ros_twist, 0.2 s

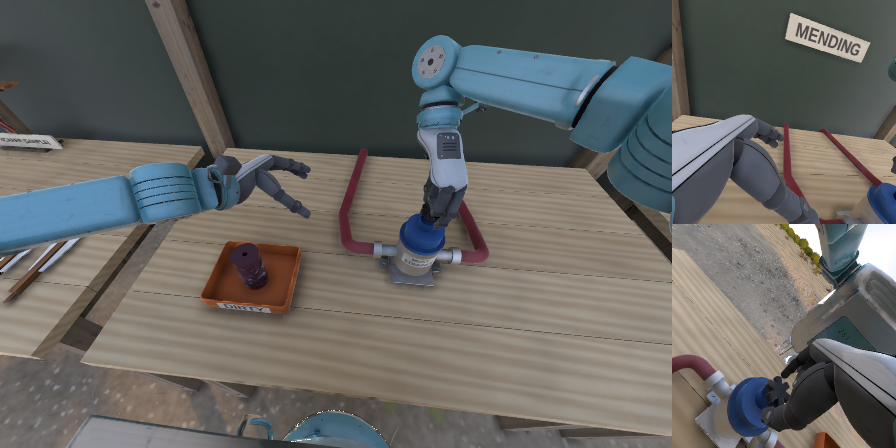R 485 -132 197, -1 0 -100, -99 -13 1, 32, tips 15 14 125, 15 80 125, 6 44 74. L 505 109 202, 17 -80 -57, -98 -20 -1, 96, tips 15 12 123, 21 -106 124, 4 -106 126. Base. Camera 152 9 522, 65 7 -76, 11 -99 0

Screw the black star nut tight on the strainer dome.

right_twist: {linear: {x: 0.000, y: 0.000, z: 0.000}, angular: {x: 0.00, y: -0.02, z: -0.06}}
right_gripper: {position: 0.024}
right_thumb: {thumb_x: 0.001, thumb_y: 0.029, thumb_z: 0.000}
right_index: {index_x: 0.000, index_y: -0.034, index_z: 0.000}
right_middle: {middle_x: 0.000, middle_y: 0.000, middle_z: 0.000}
left_twist: {linear: {x: 0.000, y: 0.000, z: 0.000}, angular: {x: 0.00, y: 0.00, z: 0.00}}
left_gripper: {position: 0.096}
left_thumb: {thumb_x: 0.000, thumb_y: 0.000, thumb_z: 0.000}
left_index: {index_x: 0.000, index_y: 0.000, index_z: 0.000}
left_middle: {middle_x: 0.000, middle_y: 0.000, middle_z: 0.000}
cmd_vel: {linear: {x: 0.000, y: 0.000}, angular: {z: 0.00}}
